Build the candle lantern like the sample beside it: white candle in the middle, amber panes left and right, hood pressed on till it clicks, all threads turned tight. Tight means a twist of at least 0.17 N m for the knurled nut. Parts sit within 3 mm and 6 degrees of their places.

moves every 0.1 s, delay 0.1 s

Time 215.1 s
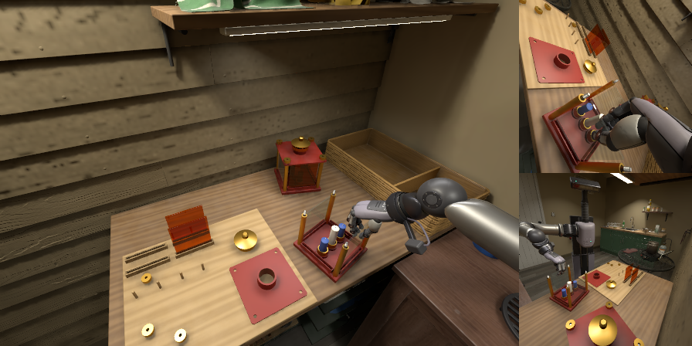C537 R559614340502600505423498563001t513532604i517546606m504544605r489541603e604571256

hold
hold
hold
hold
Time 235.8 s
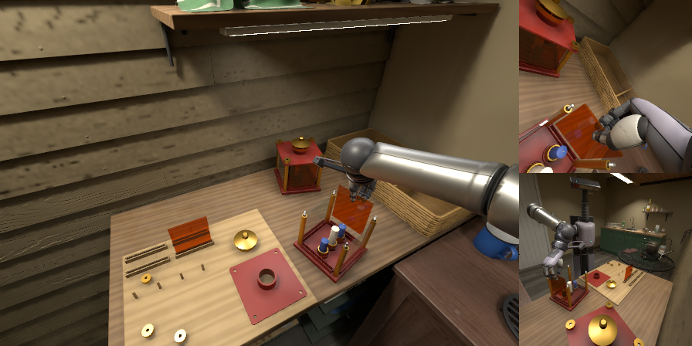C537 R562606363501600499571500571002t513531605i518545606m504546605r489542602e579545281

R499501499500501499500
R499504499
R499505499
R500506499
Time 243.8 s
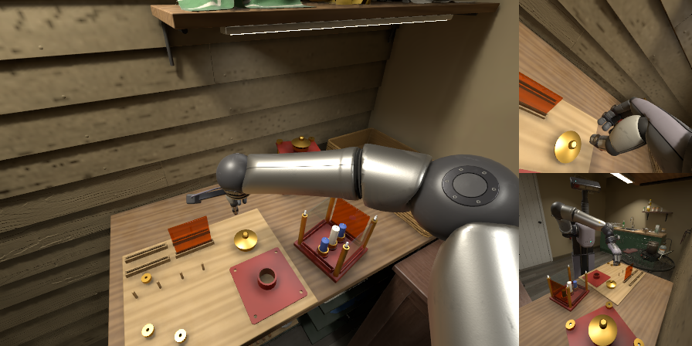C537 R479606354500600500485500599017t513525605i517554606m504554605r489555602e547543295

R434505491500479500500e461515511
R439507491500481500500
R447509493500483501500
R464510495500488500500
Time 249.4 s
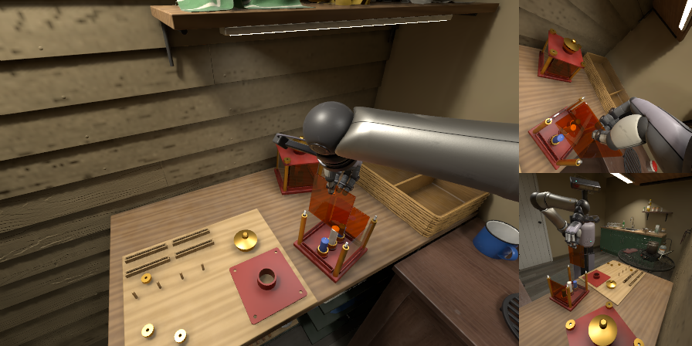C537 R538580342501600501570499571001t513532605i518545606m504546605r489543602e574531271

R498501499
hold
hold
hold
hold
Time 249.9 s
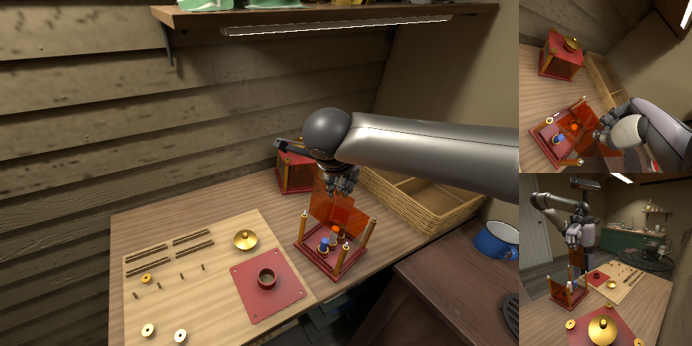C537 R538582342501600501570499571001t513532605i518545606m504546605r489543602e574531271

R499506500
R499514500
R498528500499500499500e501508509
R498539500e500511512
R498548501498500499500e499513515
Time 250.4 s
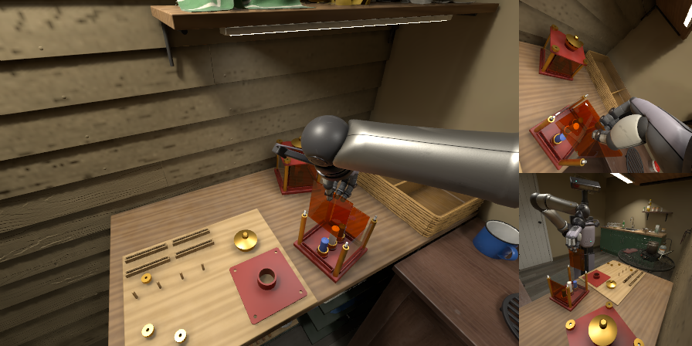C537 R537586342501600500570499571001t513532605i518545606m504546605r489543602e574532273

R498549500498499499500e498513516
R498539500e497511514
R498528499499499499500
R498515500
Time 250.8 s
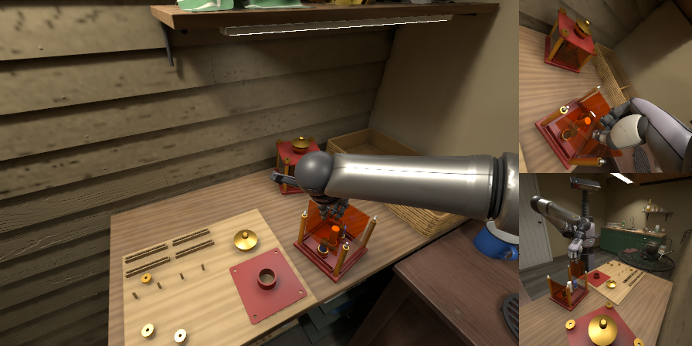C537 R537603343503600498570500572001t513532605i518545606m504546605r489543602e574537278

R498508499
hold
hold
hold
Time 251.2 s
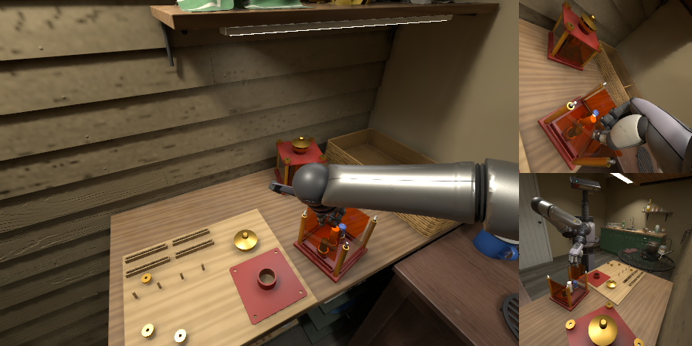C537 R537606343503600498570500572001t513532605i518545606m504546605r489543602e573537279

Rt499505499
R500501499
R500504499
R500506498
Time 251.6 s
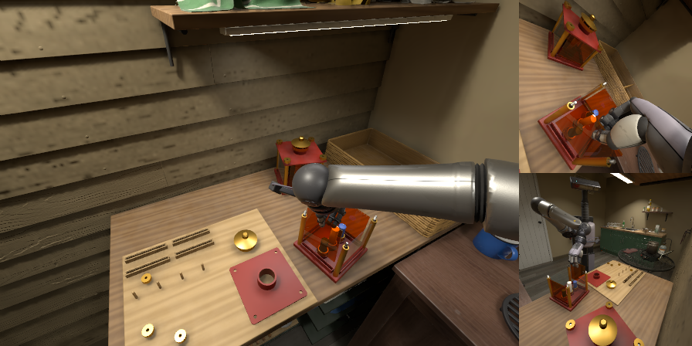C537 R537606343503600498570500572001t513532605i518545606m504546605r489543602e573537279

R499506498501499500500
R499506499
R499506499
R499507499500500500500
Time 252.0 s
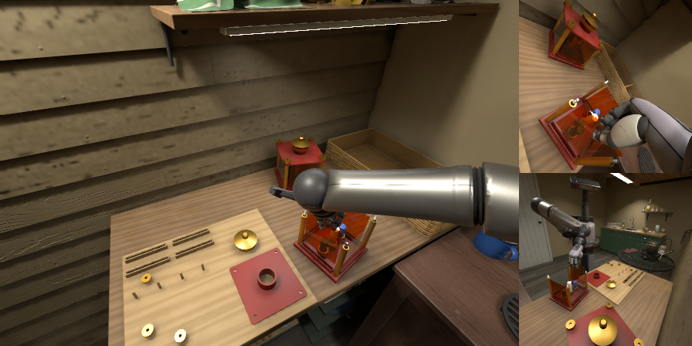C537 R537608342503600498569499572001t513532605i518545606m504546605r489543602e574538279

R499507499
R499507499
R499506500
R499506500
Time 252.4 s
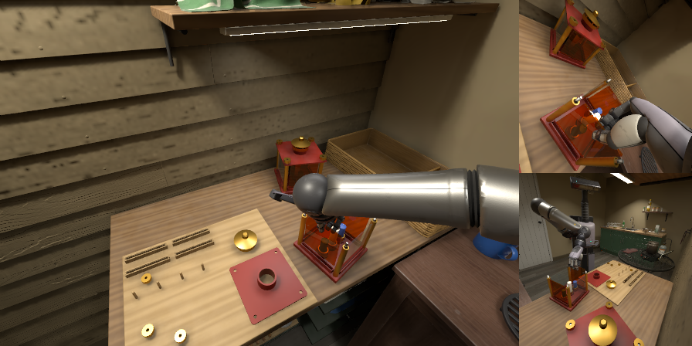C537 R537611342503600498569499572001t513532605i518545606m504546605r489543602e573539280

R499506500
R498505499
R499505499501500501500
R499505498
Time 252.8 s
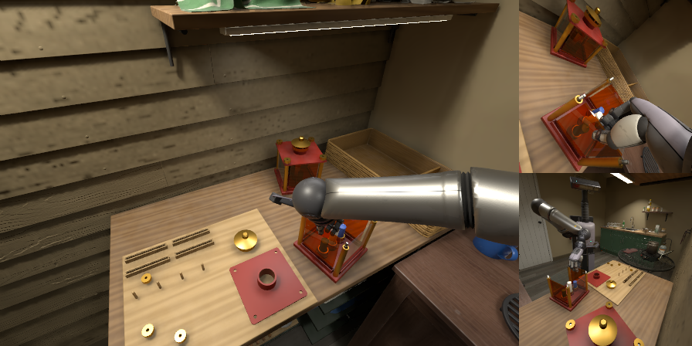C537 R537613342503600498569499572001t513532605i518545606m504546605r489543602e573539281

R499499499500500500500
R499498500500500500500
hold
hold
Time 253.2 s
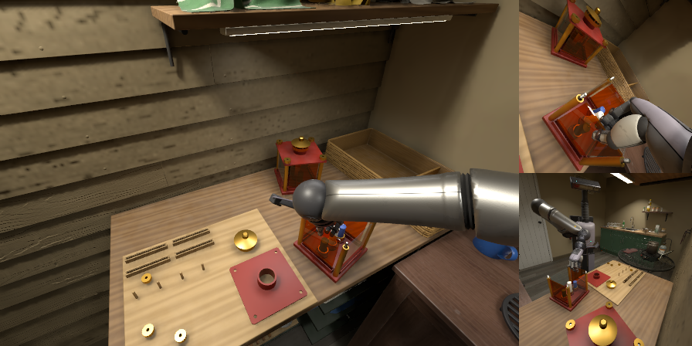C537 R537613342503600499569499572001t513532605i518545606m504546605r489543602e573539281

hold
hold
R499497499501500500500
R499496499t500506498
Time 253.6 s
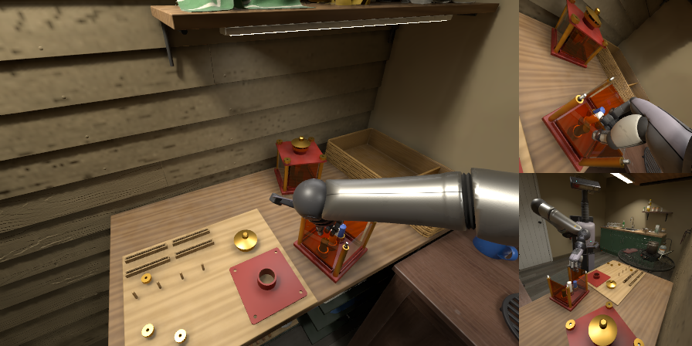C537 R537613343502600499569499572001t513532605i518545606m504546605r489543602e573539281

R499495499
hold
hold
R499498500
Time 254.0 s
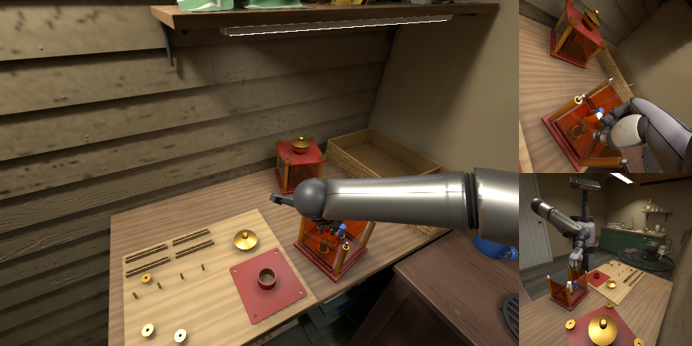C537 R537612342502600500569499572001t513532605i518545606m504546605r489543602e573539280

hold
hold
hold
R498499498500501500500
R498499497500502500500
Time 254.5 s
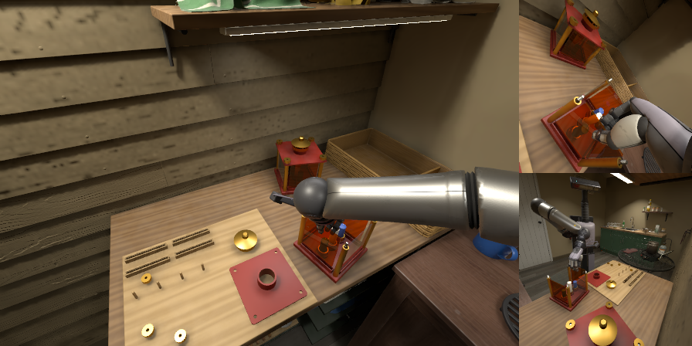C537 R537612343502600500569499572001t513532605i518545606m504546605r489543602e573538280

hold
R498499498
hold
hold
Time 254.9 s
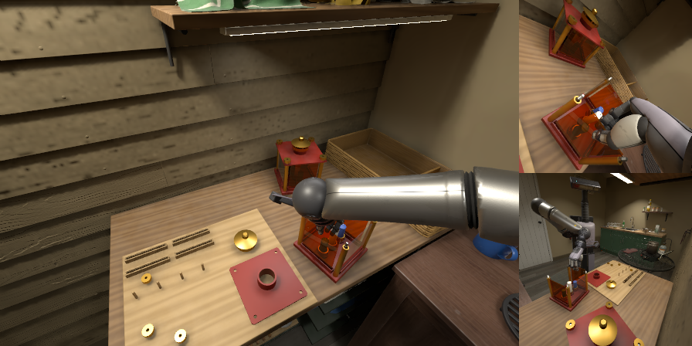C537 R537612342502600500570499571001t513532605i518545606m504546605r489543602e573538280

hold
R499500500
R498501499
R498502499
R498503499
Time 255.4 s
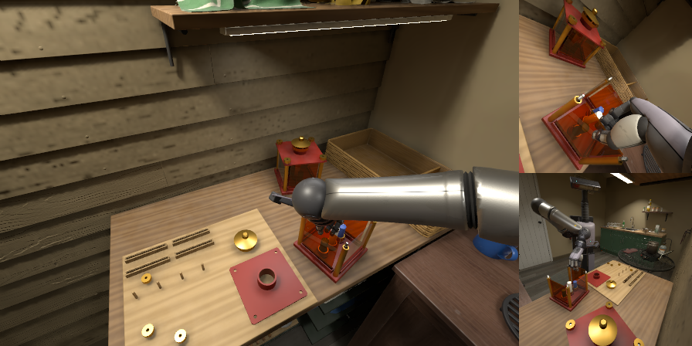C537 R537612342502600500570499571001t513532605i518545606m504546605r489543602e573538281

R499503499
R499504499
R499505499
R499505499
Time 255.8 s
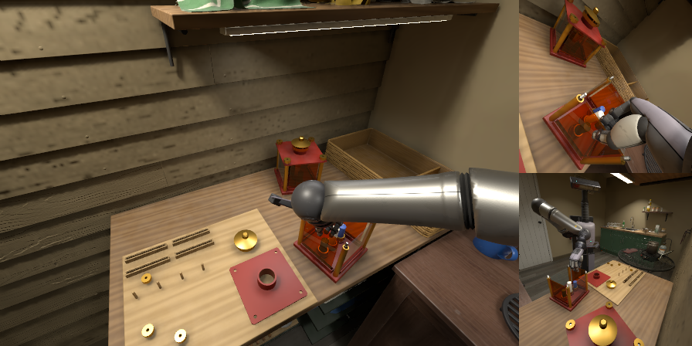C537 R537614342502600500570499571001t513532605i518545606m504546605r489543602e573539281

R499499499
hold
hold
hold
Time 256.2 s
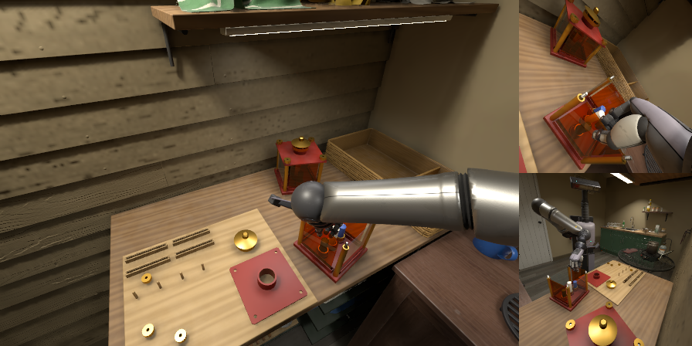C537 R537614342502600500570499571001t513532605i518546606m504546605r489543602e573539281

hold
hold
R499497500
R499496500
R500496500
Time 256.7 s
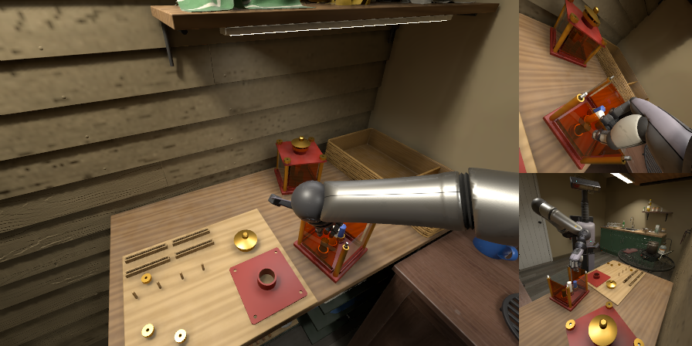C537 R537613342502600500570499571001t513532605i518546606m504546605r489543602e573538281

R501497500
hold
R500498500
hold
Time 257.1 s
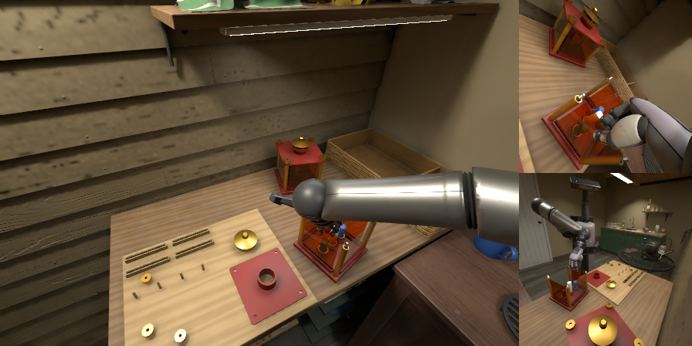C537 R537613342502600500570499571001t513532605i518546606m504546605r489543602e573538281

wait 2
Rt501506498
R499500499
R498501499
R498503499
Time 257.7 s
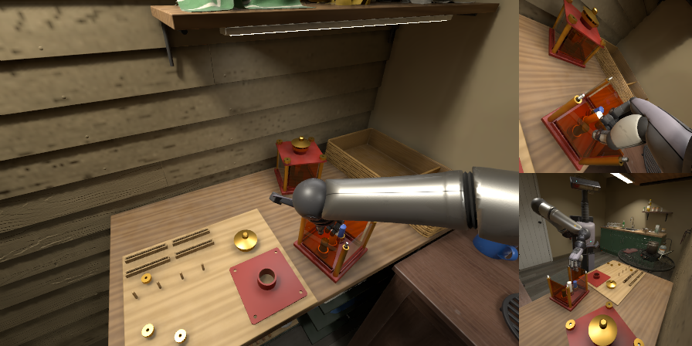C537 R537613342502600500570499571001t513532605i518546606m504546605r489543602e573538281

R499504500
R499504500
R499504500
R499504499
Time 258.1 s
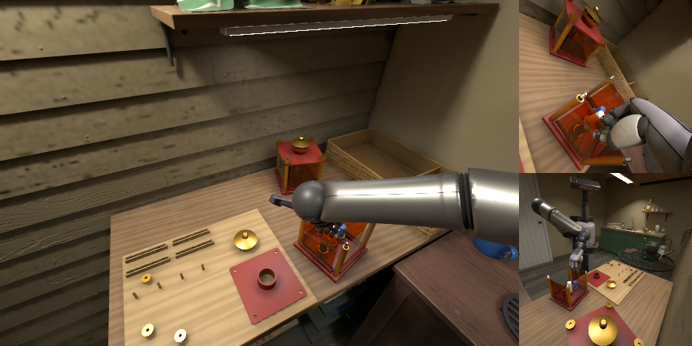C537 R537614342502600500570499571001t513532605i518546606m504546605r489543602e572539281

R499505499
R499505499
R499504499
R499503499500499500500
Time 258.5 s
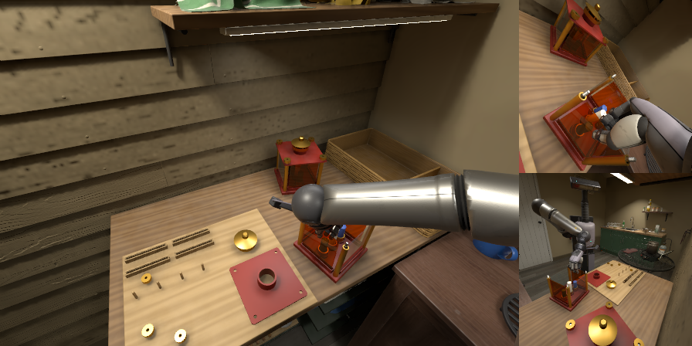C537 R537616342502600500570499571001t513532605i518546606m504546605r489543602e572539282

R499502499
hold
hold
hold
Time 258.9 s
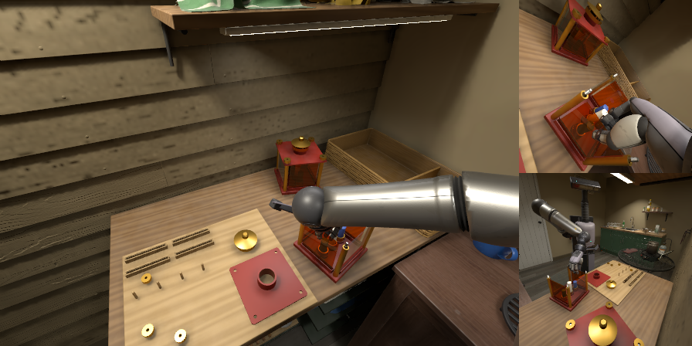C537 R537617342502600500570499572001t513532605i518546606m504546605r489543602e572539282

Rt500504499
Rt500501500i500499500r500499500
R498499499t500499500i500501500m500501500r500501500
Rt500498500i500502500m500503500r500503500
Rt500497500i500504500m500504500r500504500
Rt500496500i500505500m500505500r500505500
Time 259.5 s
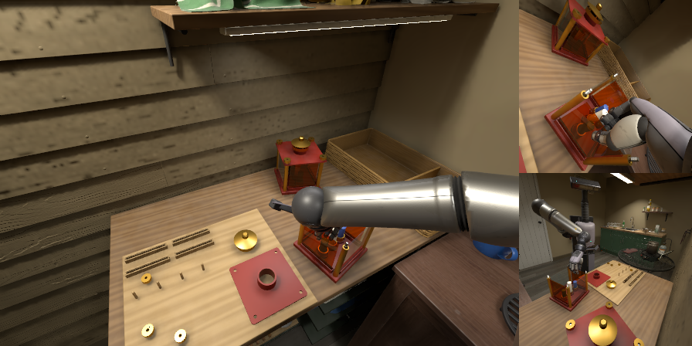C537 R537617342502600500570499572005t513530605i518547606m504547605r489544602e572539282

Ri500505499m500504500r500508500
hold
hold
hold
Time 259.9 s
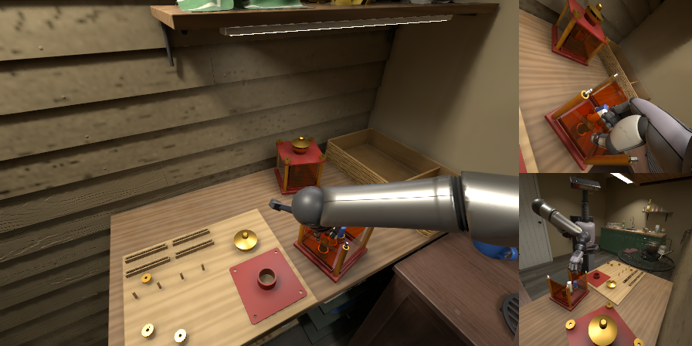C537 R537617342502600500570499572013t513527605i518552605m504552605r489553602e572539282

hold
hold
hold
hold
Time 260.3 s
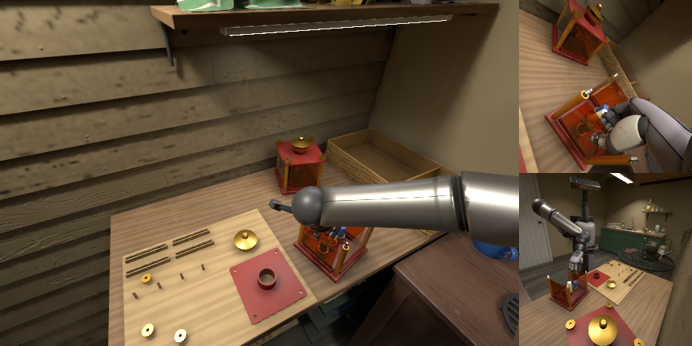C537 R537617342502600500570499572013t513527605i518553605m504552605r489553602e572539282

hold
hold
R500495500
R500490501
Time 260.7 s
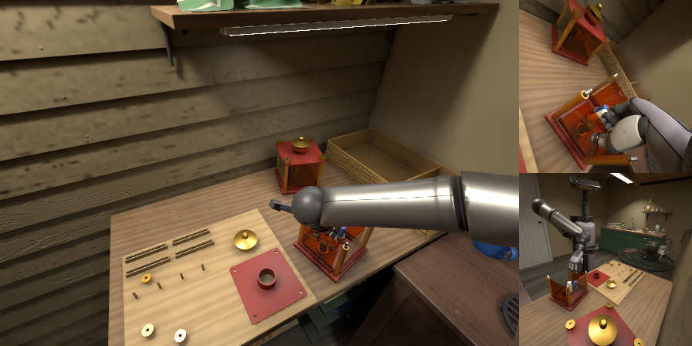C537 R537617342502600500570499572013t513527605i518553605m504552605r489553602e572539282

R500484501
R500480500
R500478500e504496493
R499479499
